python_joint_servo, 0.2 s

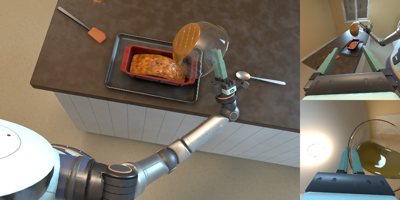R joints 25 24 40 72 -48 73 13, 507 -464 1192, 58 44 68, 49 48 -73, 11. L joints 17 45 31 133 -67 78 -17, 348 201 1234, 44 -89 -16, -90 -44 -3, 80. Torso joints 377. Camera -8 -280 1995, 37 0 -93, 16 -99 6
right.servo_j([0.444, 0.426, 0.690, 1.261, -0.843, 1.271, 0.218])
right.gripper.move(0.011)
left.servo_j([0.303, 0.782, 0.542, 2.313, -1.165, 1.367, -0.291])
left.gripper.move(0.080)
torso.move(0.377)

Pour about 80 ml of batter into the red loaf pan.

right.servo_j([0.447, 0.423, 0.675, 1.293, -0.845, 1.260, 0.210])
right.gripper.move(0.000)
left.servo_j([0.303, 0.782, 0.546, 2.314, -1.163, 1.369, -0.291])
